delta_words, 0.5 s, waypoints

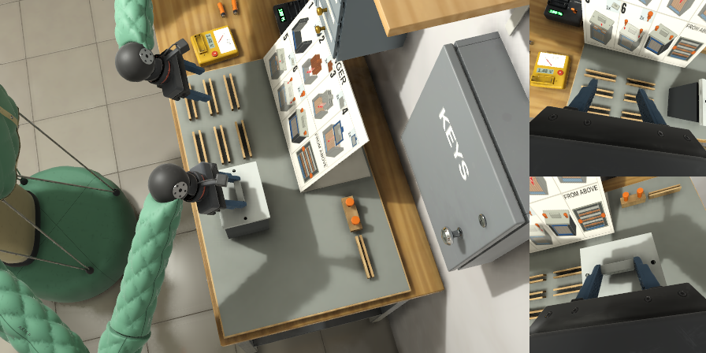R -109 1334 439, 64 75 15, 24 0 -97, 55. L -201 1308 716, 61 78 15, 23 0 -97, 69. Camera 1499, -3 94 34, 100 3 0

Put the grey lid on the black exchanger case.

R left 1 down 13 tipaway 0 close 7 L near 1 tipaway 0
